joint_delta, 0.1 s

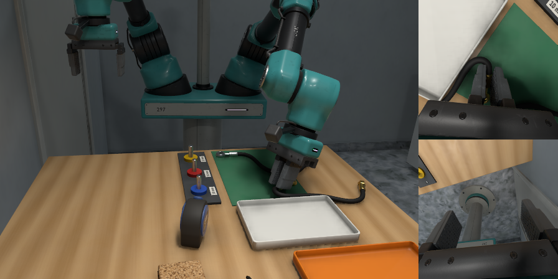R joints -7 27 104 -25 54 23, 600 -272 217, 0 0 -100, 0 -100 0, 94. L joints -7 62 66 -4 41 -51, 812 133 32, 19 -32 -93, -85 -53 1, 11. Camera 1470 -59 387, -93 6 -37, 5 100 2

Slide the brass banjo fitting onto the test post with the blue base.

L484480504492514532489
